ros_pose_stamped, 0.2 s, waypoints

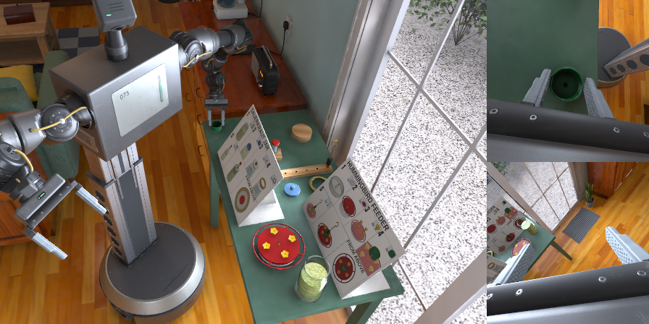R 420 -439 591, 78 17 -60, 15 -98 -9, 110. L 24 507 33, 39 -44 -81, -74 -67 0, 51. Camera 941 -637 1324, -37 57 -73, 80 59 6
right_pose: {position: {x: 0.4199, y: -0.4394, z: 0.5911}, orientation: {x: -0.893, y: -0.047, z: -0.442, w: 0.074}}
right_gripper: {position: 0.1100}
left_pose: {position: {x: 0.0237, y: 0.5065, z: 0.0335}, orientation: {x: 0.870, y: -0.386, z: 0.281, w: 0.126}}
left_gripper: {position: 0.0510}

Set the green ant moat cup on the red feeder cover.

right_pose: {position: {x: 0.4197, y: -0.4396, z: 0.5911}, orientation: {x: -0.893, y: -0.047, z: -0.442, w: 0.074}}
left_pose: {position: {x: 0.0236, y: 0.5064, z: 0.0336}, orientation: {x: 0.870, y: -0.386, z: 0.281, w: 0.126}}
left_gripper: {position: 0.0400}
